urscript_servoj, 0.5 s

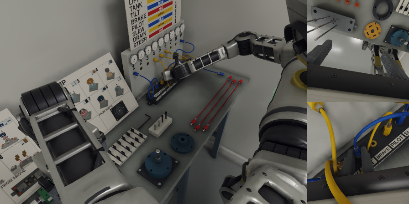R joints 71 40 -96 84 23 -71 -81, 610 -299 78, 65 -43 -63, -54 -84 1, 15. L joints -16 118 21 100 117 -89 19, 385 407 318, 0 0 -100, 0 -100 0, 110. Torso joints 436. Base. Camera 117 502 735, 45 -60 -67, -82 -57 -4
servoj([1.2400, 0.6898, -1.6794, 1.4611, 0.3959, -1.2344, -1.4089]) # right
rq_move(220) # right
servoj([-0.2768, 2.0561, 0.3718, 1.7479, 2.0389, -1.5447, 0.3291]) # left
rq_move(0) # left
set_torso([0.436])
set_base([0.000, 0.000, 0.0000])

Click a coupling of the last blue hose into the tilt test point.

servoj([1.2203, 0.6676, -1.7160, 1.3964, 0.4449, -1.1714, -1.4186]) # right
rq_move(255) # right
servoj([-0.2942, 2.0716, 0.3809, 1.7355, 2.0490, -1.5412, 0.3262]) # left
set_torso([0.434])
